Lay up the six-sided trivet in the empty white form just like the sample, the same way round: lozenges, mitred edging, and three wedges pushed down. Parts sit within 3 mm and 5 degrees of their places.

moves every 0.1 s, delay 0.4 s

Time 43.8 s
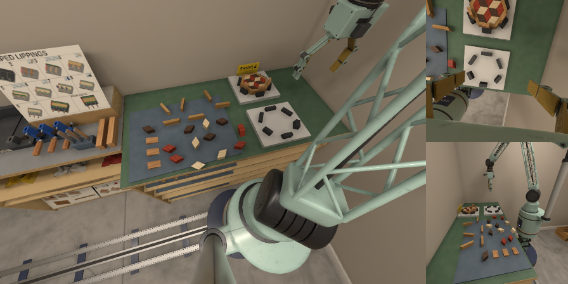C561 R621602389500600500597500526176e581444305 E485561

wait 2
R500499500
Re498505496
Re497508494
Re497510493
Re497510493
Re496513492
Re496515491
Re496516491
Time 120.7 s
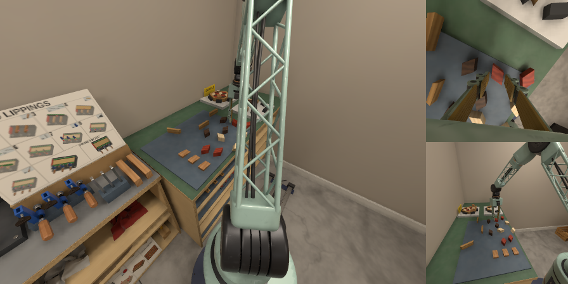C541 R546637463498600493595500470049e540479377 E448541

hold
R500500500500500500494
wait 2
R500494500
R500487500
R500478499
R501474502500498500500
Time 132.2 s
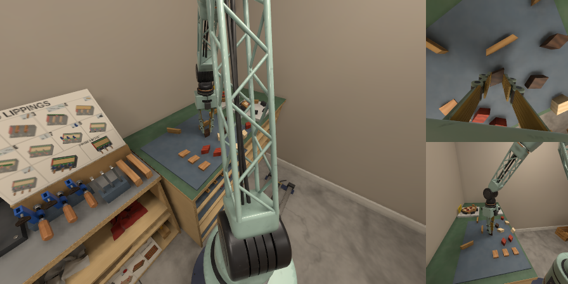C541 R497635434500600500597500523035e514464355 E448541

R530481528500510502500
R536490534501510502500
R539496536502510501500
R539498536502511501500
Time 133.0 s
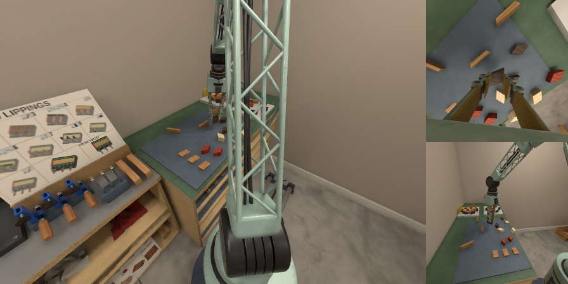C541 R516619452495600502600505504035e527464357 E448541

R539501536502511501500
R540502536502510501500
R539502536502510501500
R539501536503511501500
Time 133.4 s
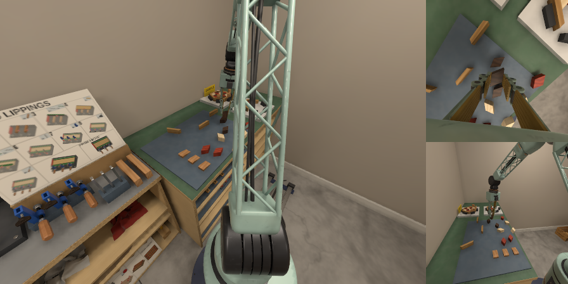C541 R533619467492600504599508487035e536471367 E448541

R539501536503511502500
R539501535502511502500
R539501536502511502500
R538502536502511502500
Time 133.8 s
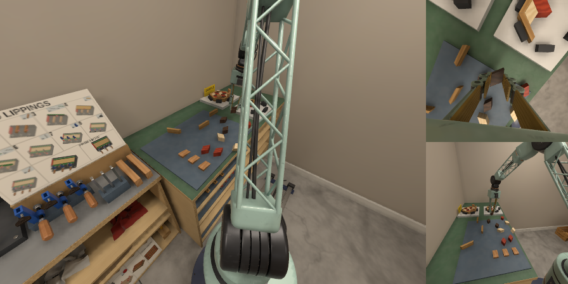C541 R552619485490599506595511470035e546479377 E448541

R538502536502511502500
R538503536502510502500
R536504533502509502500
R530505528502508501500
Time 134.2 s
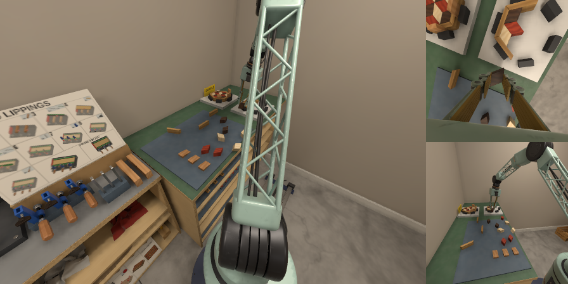C541 R569619501487599508588515454035e557490388 E448541

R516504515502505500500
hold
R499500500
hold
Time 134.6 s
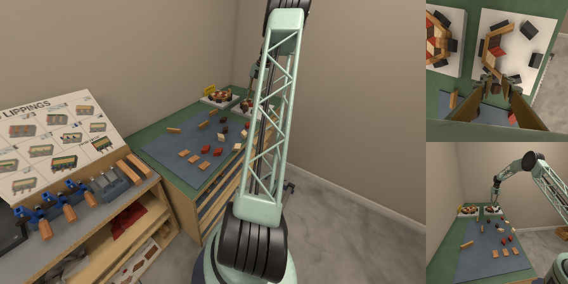C541 R584620515485598509580518443029e566504398 E448541

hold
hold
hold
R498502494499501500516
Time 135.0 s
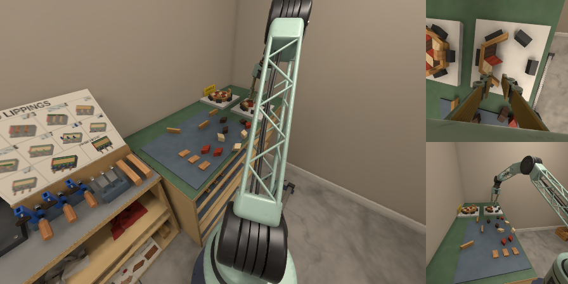C541 R585620516485598511579519442030e567504398 E448541

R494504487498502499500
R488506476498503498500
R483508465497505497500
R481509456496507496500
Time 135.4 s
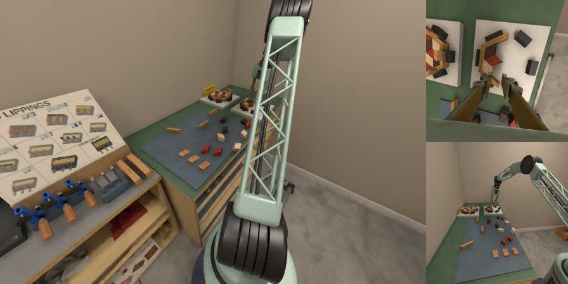C541 R585621516485598511579518442029e567504397 E448541

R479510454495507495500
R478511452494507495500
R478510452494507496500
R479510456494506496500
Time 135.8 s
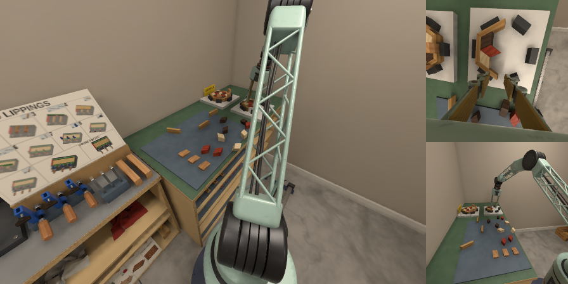C541 R579625501490599509575513435045e561493389 E448541

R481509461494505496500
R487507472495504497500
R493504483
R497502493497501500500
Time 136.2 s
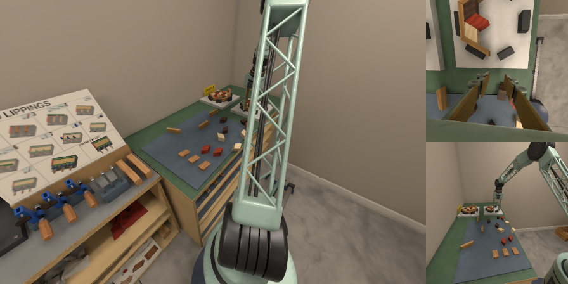C541 R570629482496600505569506427046e552481379 E448541

hold
hold
hold
hold
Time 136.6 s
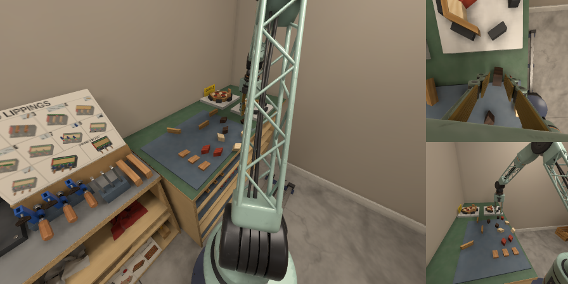C541 R565632471500600502565501424046e549478376 E448541

hold
hold
hold
R500499501
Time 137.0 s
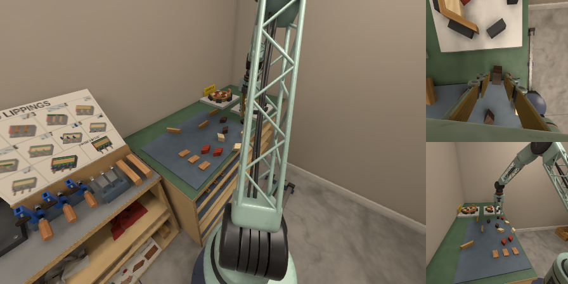C541 R565632471500600500565500424046e549479376 E448541

hold
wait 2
R503505502500498500500
R506511504500497500500
R505515503500498500500
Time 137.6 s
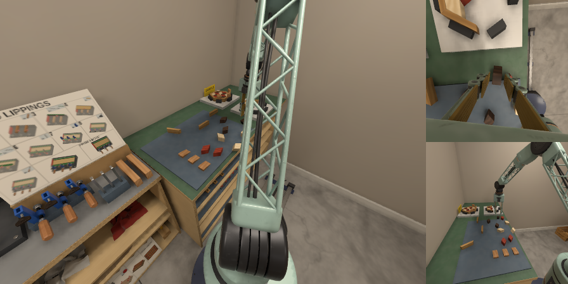C541 R565632472500600500565500424046e549479377 E448541

R501515501
R499513500
R500511500
R500507500501500500500
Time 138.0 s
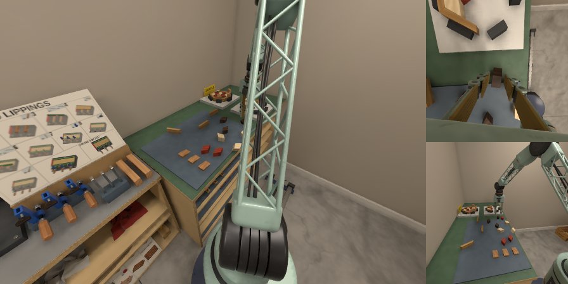C541 R567636473500600499567500426046e550481379 E448541

R500504500
R500501499
hold
hold
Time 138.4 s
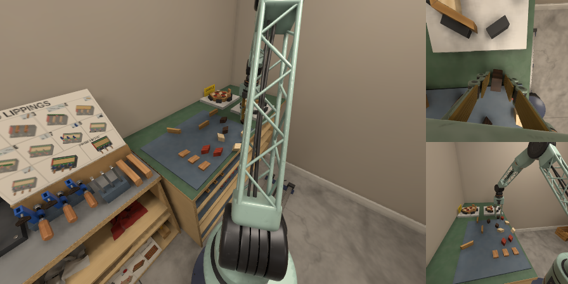C541 R567641473500600500567500426046e551483381 E448541

R500500500500500500481
hold
hold
hold
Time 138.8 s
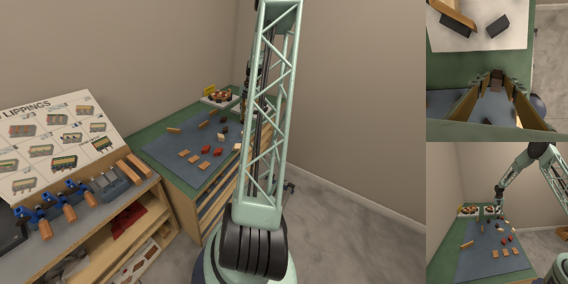C541 R567641473500600500567500426046e551483381 E448541

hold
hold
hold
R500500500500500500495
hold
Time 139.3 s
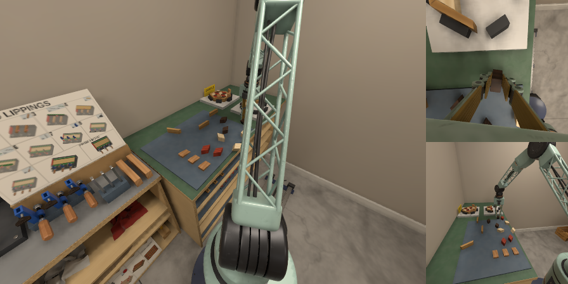C541 R567641473500600500567500426031e551483381 E448541

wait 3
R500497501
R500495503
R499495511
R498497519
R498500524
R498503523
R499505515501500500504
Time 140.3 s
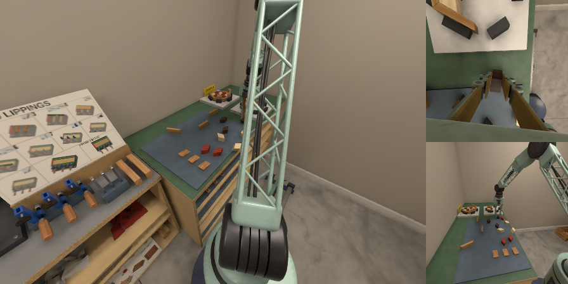C541 R567639476500600500567500426031e550484382 E448541

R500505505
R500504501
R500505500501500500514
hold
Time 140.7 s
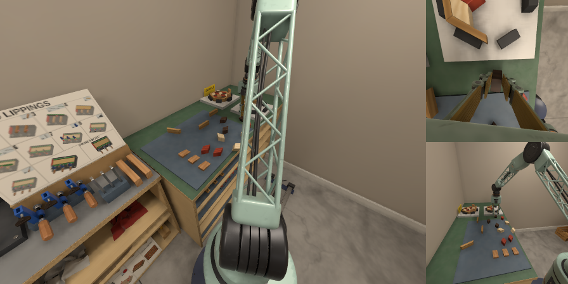C541 R566640484500600499567499426032e550489388 E448541

hold
hold
hold
hold
